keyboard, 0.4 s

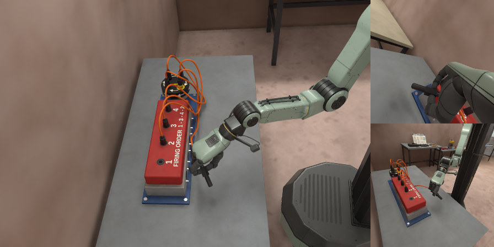R -38 1011 709, -28 96 -3, -85 -26 -45, 7, tips 21 37 129, 25 71 130, 8 54 75, -14 52 67. Camera 1969, -7 73 68, 100 9 0

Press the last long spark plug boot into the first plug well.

> a24 r26 w9 i9 q9 j9 x7
